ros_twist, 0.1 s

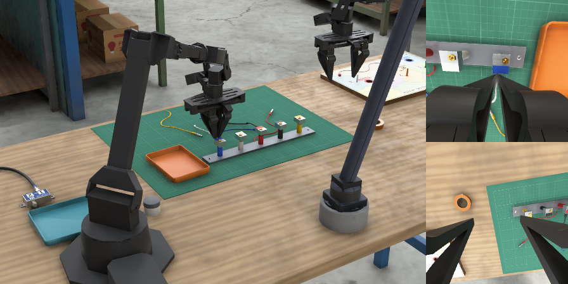R 357 -209 160, -2 2 -100, -4 100 2, 66. L 381 124 48, 0 0 -100, -14 99 1, 4. Camera -1040 736 818, 82 -35 -45, -39 -92 -1

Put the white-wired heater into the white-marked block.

right_twist: {linear: {x: 0.000, y: 0.000, z: 0.000}, angular: {x: 0.00, y: 0.00, z: 0.00}}
right_gripper: {position: 0.066}
left_twist: {linear: {x: 0.003, y: 0.005, z: 0.000}, angular: {x: 0.00, y: 0.00, z: 0.00}}
left_gripper: {position: 0.000}
